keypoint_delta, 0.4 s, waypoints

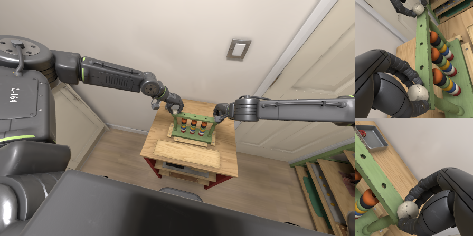R 191 459 329, 0 100 0, -10 0 100, 21, tips 14 22 104, 21 56 106, 4 55 105, -8 36 47, -19 35 43. L -11 460 373, -2 100 0, -97 -1 -24, 21, tips 13 -22 104, 20 -55 105, 6 -57 105, -8 -36 47, -18 -35 42. Base. Head 12 54. Camera 1467, 0 81 58, 100 0 0

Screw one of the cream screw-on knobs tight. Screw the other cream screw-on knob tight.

R499500500477499521520500477t501511497i498491497m500495498r500499501l500500500 L499501500521499526483499477t499487497i499505499m500506498r500500500l500500500 B500500500
